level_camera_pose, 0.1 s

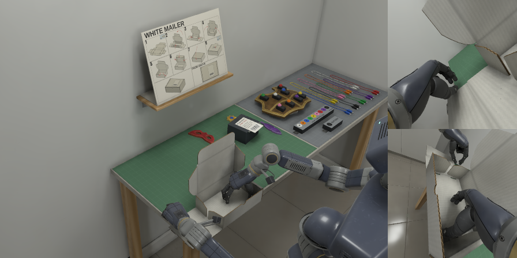R 184 1174 1162, -2 100 0, -99 -1 -15, 78, tips 15 -2 124, 24 92 126, 7 92 125, -10 41 65, -21 39 58. L -71 1171 1059, -27 84 46, 42 54 -73, 9, tips 15 -36 124, 23 -61 126, 7 -61 125, -10 -40 66, -21 -39 59. Base. Camera 1952, 0 58 81, 100 -1 0
R546794540498600500401499485078t500500500i500500500m500500500r500500500l500500500 L482793515473584546542554427009t500500500i500500500m500500500r500500500l500500500 B500500500

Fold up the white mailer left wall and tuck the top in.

R546798541498600500401498485076t500503501i500501500m500501500 L482793515473585546542553427021t500511502m500500501l500500501
